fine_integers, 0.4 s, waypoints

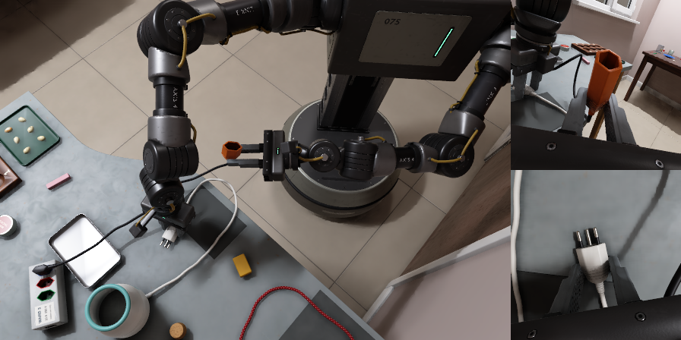R 583 -547 15, 16 -5 -99, -33 -94 0, 33. L 432 -408 130, 3 -99 -12, -100 -3 4, 22. Camera 829 -331 925, -42 -3 -91, -7 100 1
58342,-54660,1516,30598,-5271,2618,3297,43246,-40838,13024,13349,-12488,11466,2206

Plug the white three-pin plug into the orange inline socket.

60173,-54447,4892,30591,-6815,2610,0,43242,-40822,13039,13337,-12483,11462,32
